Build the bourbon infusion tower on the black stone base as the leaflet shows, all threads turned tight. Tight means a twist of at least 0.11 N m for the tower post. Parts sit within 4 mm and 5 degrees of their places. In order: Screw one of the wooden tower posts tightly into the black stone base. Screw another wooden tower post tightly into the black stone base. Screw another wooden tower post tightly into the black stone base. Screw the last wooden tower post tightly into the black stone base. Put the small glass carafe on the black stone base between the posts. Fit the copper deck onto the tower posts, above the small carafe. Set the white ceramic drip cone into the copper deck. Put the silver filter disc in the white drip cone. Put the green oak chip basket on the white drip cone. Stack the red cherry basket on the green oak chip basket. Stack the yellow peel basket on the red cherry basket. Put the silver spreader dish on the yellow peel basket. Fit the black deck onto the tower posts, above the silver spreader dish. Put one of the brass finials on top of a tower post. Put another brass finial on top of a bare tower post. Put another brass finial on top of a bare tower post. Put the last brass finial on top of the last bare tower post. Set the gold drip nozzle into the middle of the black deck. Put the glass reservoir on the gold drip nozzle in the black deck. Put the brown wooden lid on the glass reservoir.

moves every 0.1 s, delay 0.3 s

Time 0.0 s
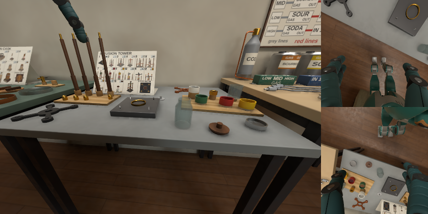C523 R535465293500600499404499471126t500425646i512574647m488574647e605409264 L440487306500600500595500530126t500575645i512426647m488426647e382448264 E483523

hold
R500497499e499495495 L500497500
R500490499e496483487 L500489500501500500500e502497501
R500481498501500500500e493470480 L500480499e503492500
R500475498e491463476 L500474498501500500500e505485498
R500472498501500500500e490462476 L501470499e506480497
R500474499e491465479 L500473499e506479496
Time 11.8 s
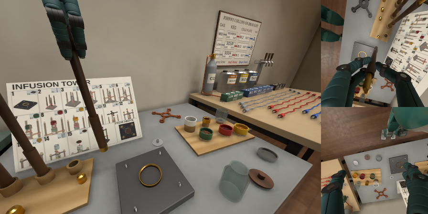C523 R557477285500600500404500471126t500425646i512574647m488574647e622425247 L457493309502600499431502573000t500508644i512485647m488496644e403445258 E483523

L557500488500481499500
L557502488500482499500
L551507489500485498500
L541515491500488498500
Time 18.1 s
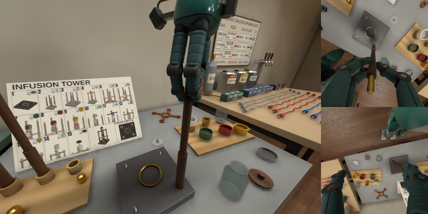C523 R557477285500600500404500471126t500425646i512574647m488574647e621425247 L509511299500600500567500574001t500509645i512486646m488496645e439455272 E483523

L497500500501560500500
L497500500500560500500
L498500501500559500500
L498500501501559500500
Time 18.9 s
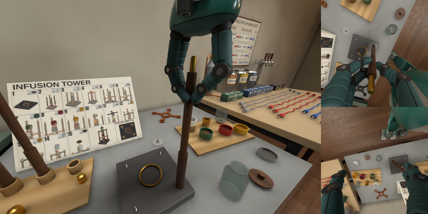C523 R557477285500600500404500471126t500425646i512574647m488574647e622425247 L508512297500600500561499421001t500510645i512486646m488496645e438459273 E483523

L499500502500560500500
L499500502500558500500
L500500501500550500500
L500500501500539500500
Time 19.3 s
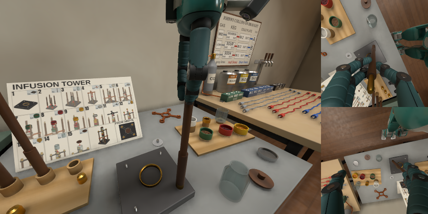C523 R557477285500600500404500471126t500425646i512574647m488574647e622425247 L507512297500600500490500401001t500509645i512486646m488496645e438460273 E483523

L500500500500522500500
hold
L501500499
hold
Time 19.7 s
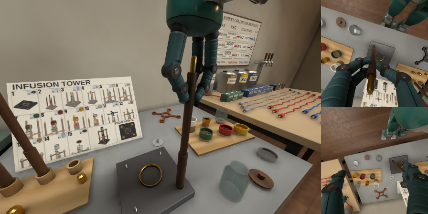C523 R557477285500600500404500471126t500425646i512574647m488574647e622425247 L507512298500600500419500441001t500509645i512486646m488495645e437461273 E483523

Lt500493497i500512495m500496501
L503500500500499500500t500498499i500504499m500499501
L504500500500496500500t500501500i500499500m500499500
L504500500500490500500t500502500i500498500m500497500
L504500499500483500500t500502500i500496500m500495501
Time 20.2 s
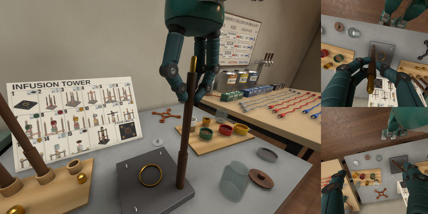C523 R557477285500600500404500471126t500425646i512574647m488574647e622425247 L507512298500600500416500446002t500510645i512486646m488495644e437461273 E483523

L503500499500474500500t500503500i500495500m500493501
L503500498500465499500t500505499i500497500m500488502
L503500499500455499500t500505499i500501500m500486502e501502500
L502500499500447500500t500504500i500502500m500487502
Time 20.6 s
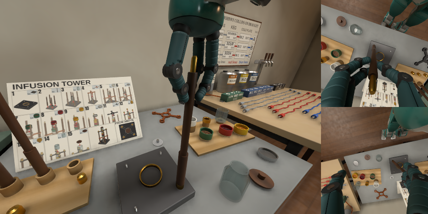C523 R557477285500600500404500471126t500425646i512574647m488574647e622425247 L507512298500600500428500431007t500514646i512483646m488495644e438461273 E483523

L501500500500444500500t500501500m500494501
L500500500500444500500m500500501
L500500501500444500500t500499500m500503500
L501500501500444500500m500503500
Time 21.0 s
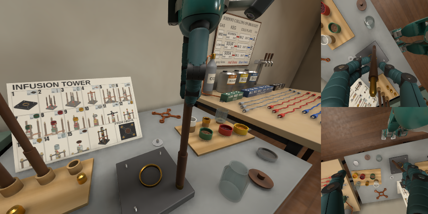C523 R557477284500600500404500471126t500425646i512574647m488574647e621425247 L508512297500600500489500401020t500519645i512483647m488481646e439461273 E483523

L501500501500444500500
L501500500500444500500
L500500500500444500500
L500500501500444500500
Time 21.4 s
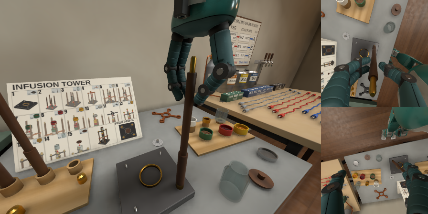C523 R557477285500600500404500471126t500425646i512574647m488574647e621425247 L508512298500600500566500425018t500518645i512483646m488482647e439460273 E483523

L500500501500445500500
L500500501500444500500
L500500501500444500500
L500500501500444500500
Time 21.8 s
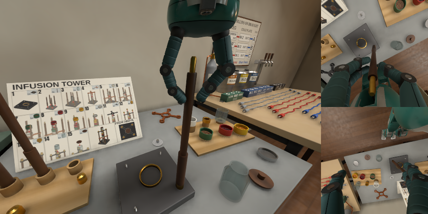C523 R557477285500600500404500471126t500425646i512574647m488574647e621425247 L508512298500600500600500499018t500518645i512483646m488483646e439458273 E483523

L499500501500444500500
L499500500500444500500
L499500500500444500500
L499500500500444500500
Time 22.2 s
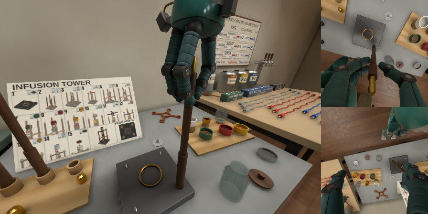C523 R557477285500600500404500471126t500425646i512574647m488574647e621425247 L508512298500600500568500573018t500518645i512483646m488483646e439457273 E483523

L499500500500444500500
L499500500500445500500
L499500500500444500500
L499500499500444500500
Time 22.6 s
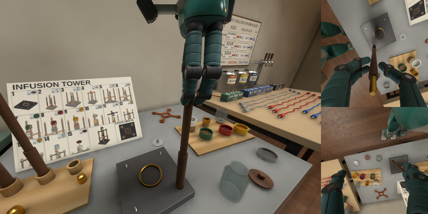C523 R557477285500600500404500471126t500425646i512574647m488574647e621425247 L508512298500600500491500600018t500518645i512483646m488483646e439454272 E483523

L500500499500444500500
L500500500501446500500
L500499500500453500500
L499500499500464499500
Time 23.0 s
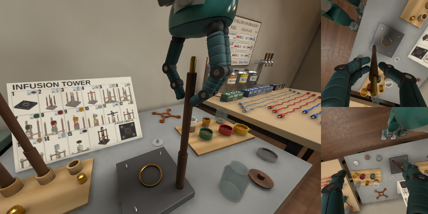C523 R557477285500600500404500471126t500425646i512574647m488574647e621425247 L507512298500600500421500561018t500518645i512483646m488483646e439452272 E483523

L500500500500480499500
L500500500500493500500
hold
hold
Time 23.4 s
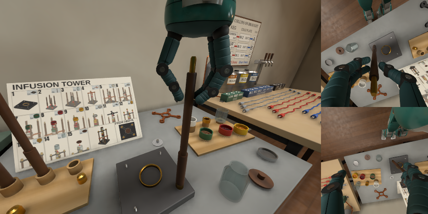C523 R557477285500600500404500471126t500425646i512574647m488574647e621425247 L507512298500600500400500503018t500518645i512483646m488483646e439449271 E483523

L498500501500502500500t500497500i500504500m500504500
L497500502500503500500t500496500i500505500m500505500
L498500501500504500500i500505500m500505500
L499500501500507500500t500496500i500501500m500505500
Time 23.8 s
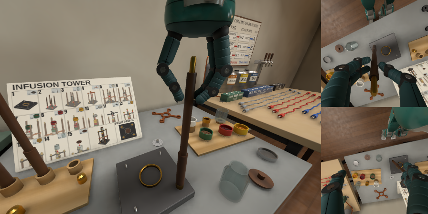C523 R557477285500600500404500471126t500425646i512574647m488574647e621425247 L507512298500600500400500501017t500518645i512483646m488483647e439449271 E483523

L500500501500514500500t500499500i500502499m500501500
L500500501500521500500t500492497i500508497m500506497
L500500501500530500500t500486493i500514494m500511495
L500500501500539500500t500489494i500512495m500508496
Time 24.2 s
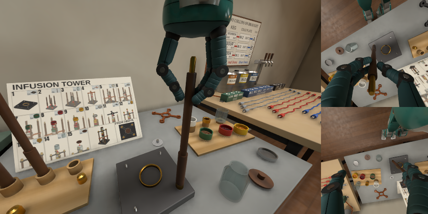C523 R557477285500600500404500471126t500425646i512574647m488574647e621425247 L507512299500600500400500510009t500513645i512486647m488489647e438449271 E483523

L500500501500547501500t500489494i500513495m500507497
L501499501500553501500t500489494i500514494
L501499501500555500500t500486493i500516493m500509496
L500499501500556500500t500484492i500518493m500511496
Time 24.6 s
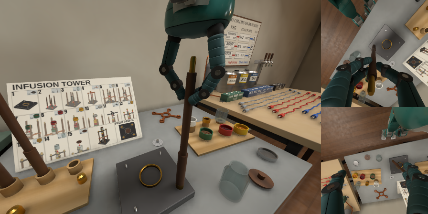C523 R557477285500600500404500471126t500425646i512574647m488574647e621425247 L507512299500600500417500556004t500510644i512487646m488492645e438451271 E483523

L500499501500556500500t500486493i500516493m500509496
L501499501500556500500t500484492i500518493m500510496
L500499501501555500500t500482491i500520492m500511495
L500499500501555500500t500481490i500520491m500512495
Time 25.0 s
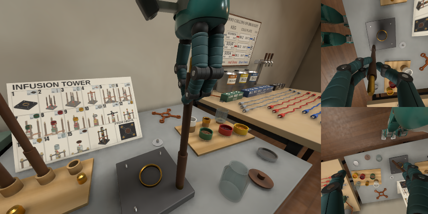C523 R557477285500600500404500471126t500425646i512574647m488574647e621425247 L508512299500600500485500599003t500510644i512487646m488493645e439454272 E483523

L500499500500556500500
L500499500500556500500t500482491m500511495
L499499500501556500500t500483492i500518492m500509496
L499499500501555500500t500484492
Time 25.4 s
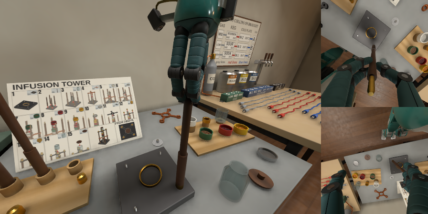C523 R557477285500600500404500471126t500425646i512574647m488574647e621425247 L508512299500600500562500578002t500510644i512488646m488493645e439456273 E483523

L499499501500555500500t500485493i500517493m500508497
L499500501500556500500t500486493i500516493m500507497
L499500501501556500500t500487493i500515493m500506497
L499499501501556500500t500487494i500514494m500505498
